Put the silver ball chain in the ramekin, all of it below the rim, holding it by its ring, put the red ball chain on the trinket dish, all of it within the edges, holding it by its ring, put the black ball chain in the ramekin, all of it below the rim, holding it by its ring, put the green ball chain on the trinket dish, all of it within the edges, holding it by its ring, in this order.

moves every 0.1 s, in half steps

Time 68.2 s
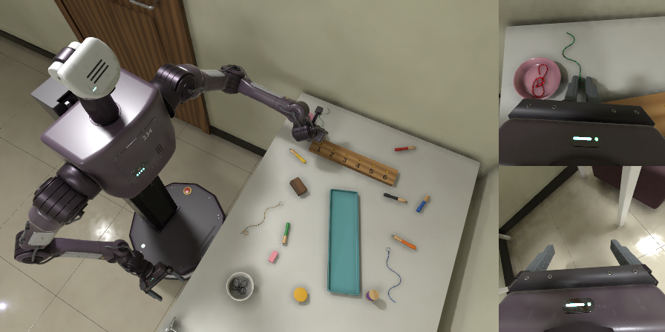C562 R412857293557573462424528441110e329746311 L568792448545572553576500435014e474737467

Le480518500
L498496500
L498486500
L498466500500502500500
L498442498
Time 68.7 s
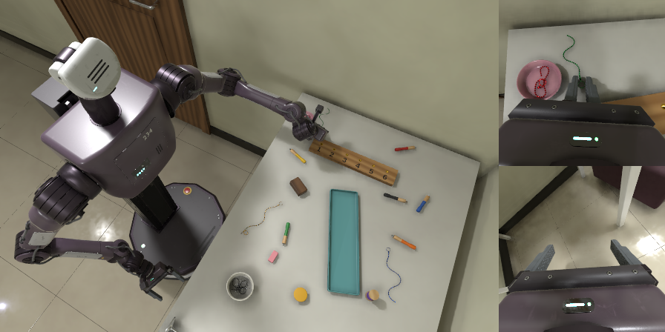C562 R412857293557573462424528441110e329746311 L568789448546572553575500434014e470740467

L498422498
L498406498500504500500
L498402500500508500500
L498404500502510498500e494530460
L498412500502514498500e498524462
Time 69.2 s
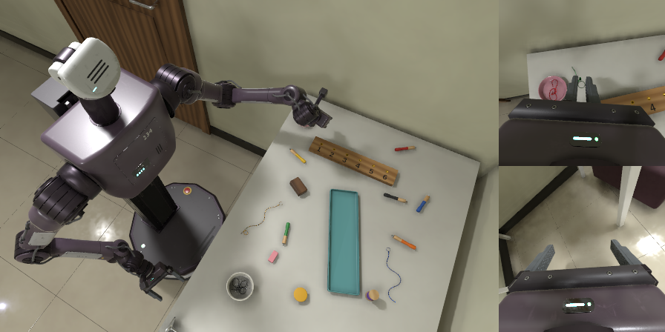C562 R412857293557573462424528441110e329746311 L567768448548572550572500431014e468749457

L496420500502516498500e500522460
L490430505502518498500
L481442510502518498500
L473454515502516498500
L464468520502516498500
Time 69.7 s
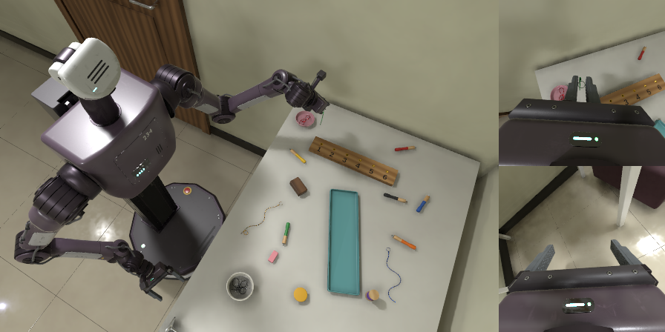C562 R412857293557573462424528441110e329746311 L564748450557571542559499419014e466756445

L460478524502516498500
L456488524502514500500
L458494524502510500500
L466498519500506500500
L473500517500504500500
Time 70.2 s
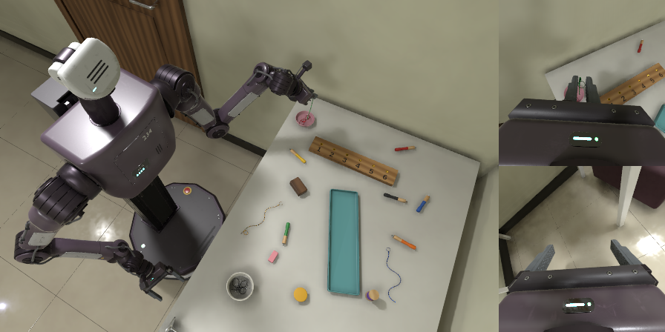C562 R412857293557573462424528441110e329746311 L553745456563570535549500413014e459761432

L481500512
L489498507
L494498503
hold
hold
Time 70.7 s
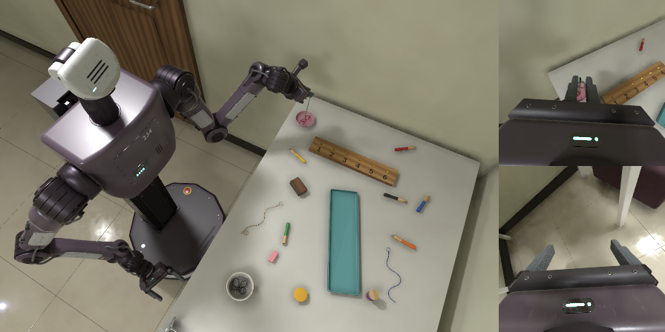C562 R412857293557573462424529441110e329746311 L551745457563570535548500412014e458762429

hold
hold
hold
hold
hold
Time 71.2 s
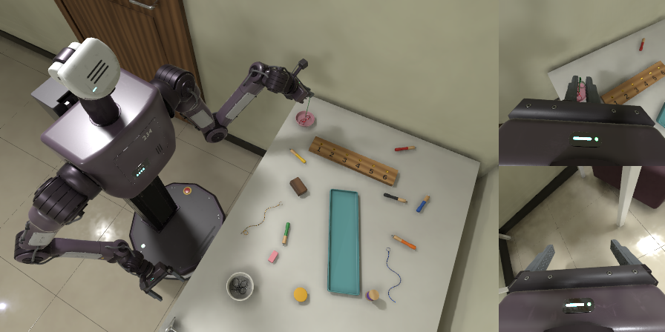C562 R412857293557573462424529441110e329746311 L551745457563570535548500412014e458762429

hold
hold
hold
hold
hold
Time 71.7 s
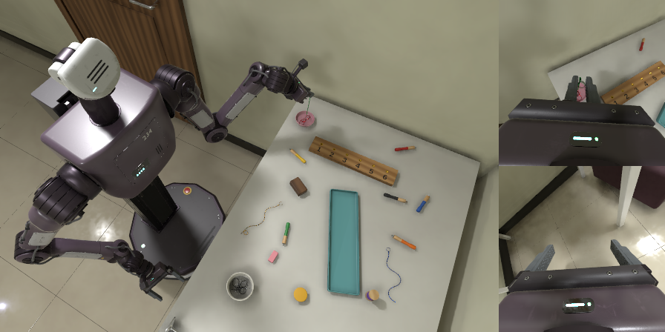C562 R412857293557573462424529441110e329746311 L551745457563570535548500412014e458762429

hold
hold
hold
hold
hold
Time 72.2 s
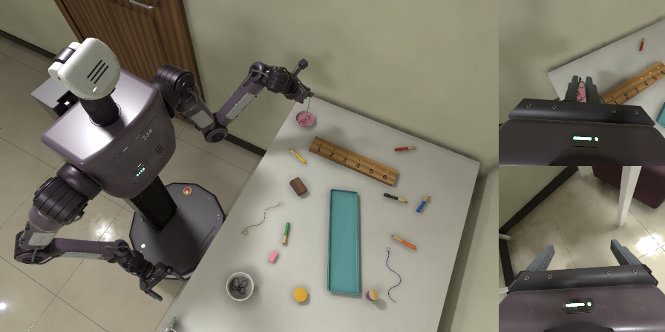C562 R412857293557573462424529441110e329746311 L551745457563570535548500412014e458762429

hold
hold
L498508500
L498522500
L498542500
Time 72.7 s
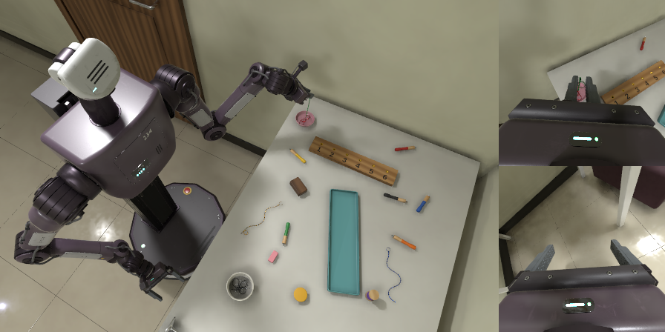C562 R412857293557573462424529441110e329746311 L551747457563570535548500413014e455762433

L500560502498500502500
L500574504
L502582504498500502500
L504588504498502502500
L507586505
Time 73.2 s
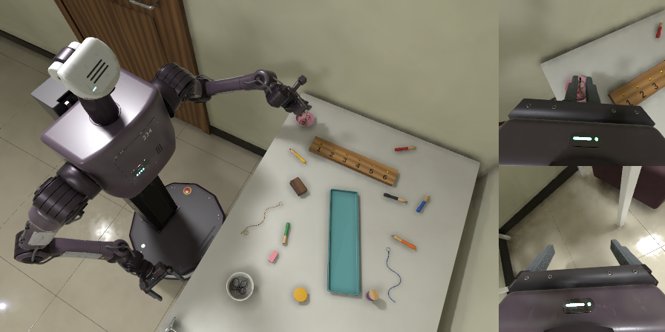C562 R412857293557573462424529441110e329746311 L552768458561571535549501413014e442747470

L505578506498500500500
L502568504498500500500e502450542
L502554502
L500540502
L498526500
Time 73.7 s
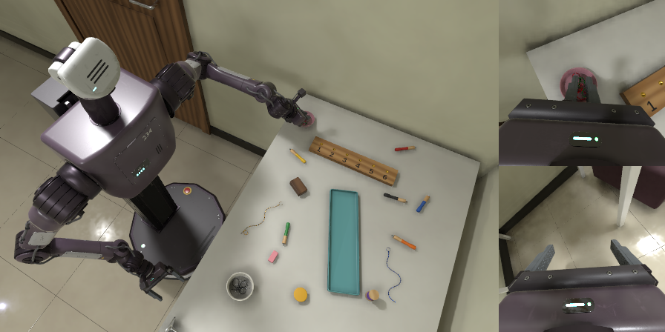C562 R412857293557573462424528441110e329746311 L553786459561572534549500413014e443733483

L498514500
L498506500
L498500498
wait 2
L498498500500500500510
L498498500500500500507
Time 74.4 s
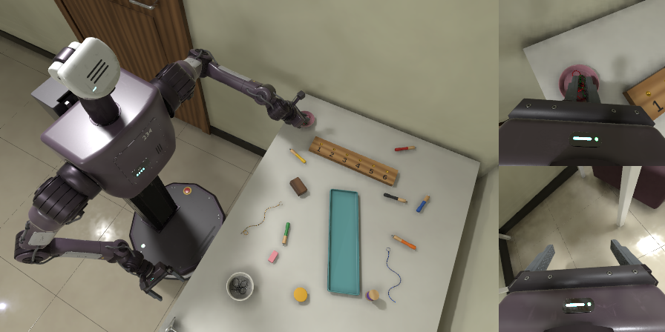C562 R412857293557573462424528441110e329746311 L553788459561572534549500413014e443732483

hold
hold
hold
hold
L498496498
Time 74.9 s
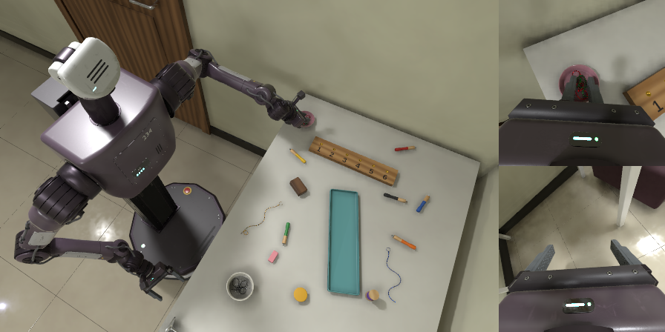C562 R412857293557573462424528441110e329746311 L553788459561572534549500413021e443732483

L491486495
L483470490500500498540
L468448483502500498540
L458430478502500496540
L451420475502500496540
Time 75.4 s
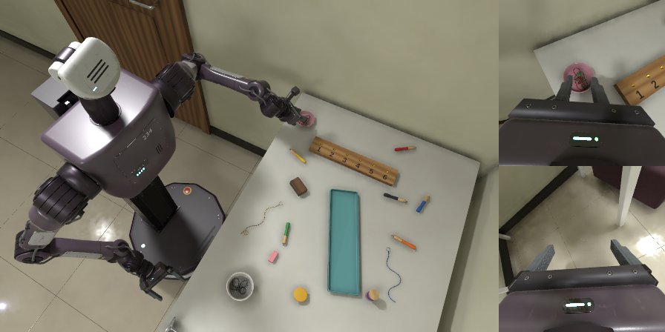C562 R412857293557573462424528441110e329746311 L546776455563570534548499412042e437735482

L451418475504500496535
L460420478
L470426483502500498500
L483446490
L493468495
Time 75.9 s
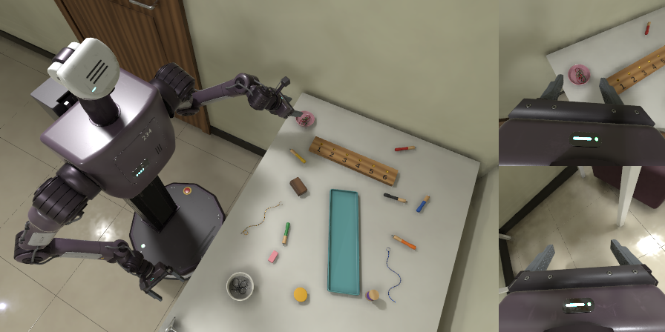C562 R412857293557573462424529441110e329746311 L538758451564568535548500412070e430756456

L498486498
L500494502
hold
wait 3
L498500500
hold
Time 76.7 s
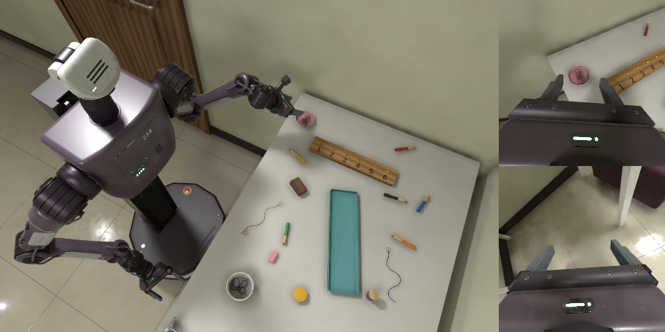C562 R412857293557573462424529441110e329746311 L538757451564568535548500412070e432759451

hold
L498500500
hold
hold
hold
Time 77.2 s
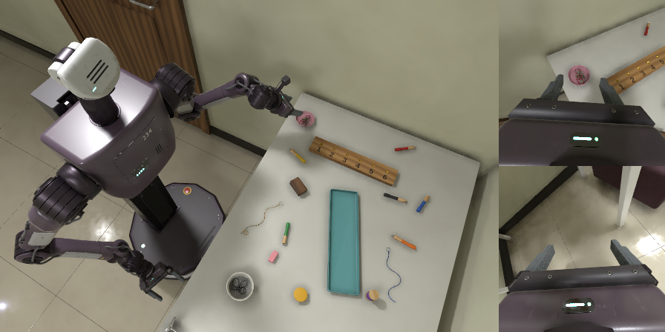C562 R412857293557573462424529441110e329746311 L538757451564568535548500412070e431759451

hold
hold
hold
hold
hold
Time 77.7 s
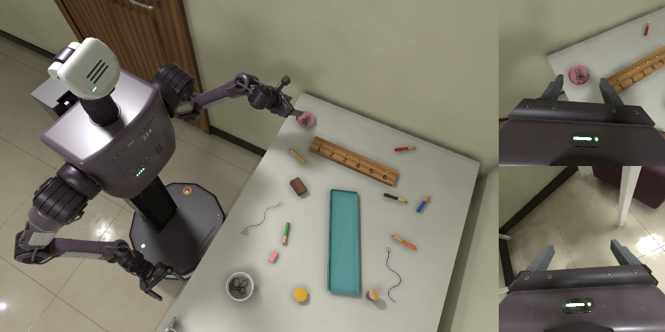C562 R412857293557573462424529441110e329746311 L538757451564568535548500412070e431759451

done
